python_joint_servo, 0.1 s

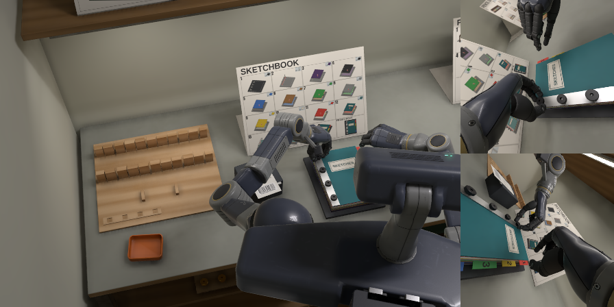R joints 2 48 -19 42 78 -61 -99, 659 27 96, 38 41 -83, 4 89 45, 9, tips 15 30 124, 15 64 126, 6 44 74, -10 40 66, -21 39 60. L joints 35 56 -65 61 66 -59 -30, 627 177 61, 0 0 -100, -74 68 0, 14, tips 19 -33 124, 24 -64 125, 5 -60 124, -10 -43 56, -22 -42 51. Torso joints 604. Base. Camera -494 141 1422, 61 18 -77, 23 -97 -4
right.servo_j([0.030, 0.845, -0.331, 0.731, 1.368, -1.056, -1.721])
right.gripper.move(0.009)
right.move_thumb(0.015, 0.030, 0.124)
right.move_index(0.015, 0.064, 0.126)
right.move_middle(0.006, 0.044, 0.074)
right.move_ring(-0.010, 0.040, 0.066)
right.move_little(-0.021, 0.039, 0.060)
left.servo_j([0.618, 0.974, -1.137, 1.060, 1.159, -1.024, -0.532])
left.gripper.move(0.014)
left.move_thumb(0.019, -0.033, 0.124)
left.move_index(0.024, -0.064, 0.125)
left.move_middle(0.005, -0.060, 0.124)
left.move_ring(-0.010, -0.043, 0.056)
left.move_little(-0.022, -0.042, 0.051)
torso.move(0.604)
base.move(0.000, 0.000, 0.000)

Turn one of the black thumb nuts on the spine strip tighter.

right.move_index(0.016, 0.064, 0.126)
left.servo_j([0.618, 0.974, -1.137, 1.059, 1.160, -1.025, -0.535])
left.gripper.move(0.019)
left.move_thumb(0.019, -0.031, 0.124)
left.move_index(0.024, -0.066, 0.125)
left.move_middle(0.005, -0.063, 0.123)
left.move_ring(-0.010, -0.042, 0.056)
left.move_little(-0.021, -0.041, 0.052)
